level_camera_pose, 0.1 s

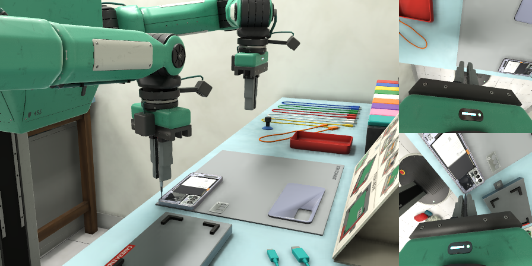R -67 275 748, 1 100 0, 69 -1 -72, 8. L 120 205 1019, 0 100 0, -40 0 -92, 8. Base. Camera 337, 0 26 97, 100 0 0
R483569437501600500569499428008 L530551505500600500460500408008 B500500500

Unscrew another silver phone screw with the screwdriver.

R483568437501600501567500426000 L530551505500600500460500408009
